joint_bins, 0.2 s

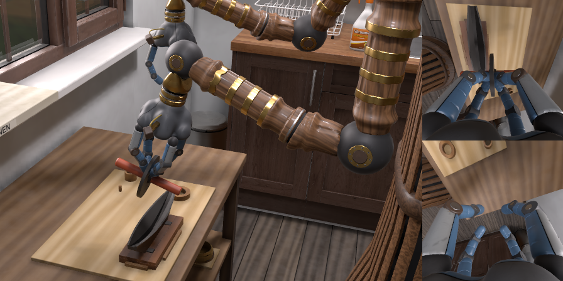R joints 40 27 -54 98 24 -113 85, 656 -244 263, 0 1 -100, 41 -91 -1, 59, tips 0 -40 179, 40 0 178, 0 39 179, -39 0 178. L joints -20 -5 12 116 -1 -96 -129, 556 192 198, 26 1 -97, 70 69 19, 7, tips 0 14 177, 14 -2 179, 2 -13 177, -13 2 178. Torso joints 571. Base. Camera 132 1279 821, 23 -88 -43, -96 -27 5

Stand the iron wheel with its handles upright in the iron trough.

128 128 128 128 128 128 128 77 128 128 128 128 128 128 128 128 128 128 128 128 135 143 136 117 131 93 110 0 128 128 128 127 129 128 128 128 128 128 127 128 128 128 128 128
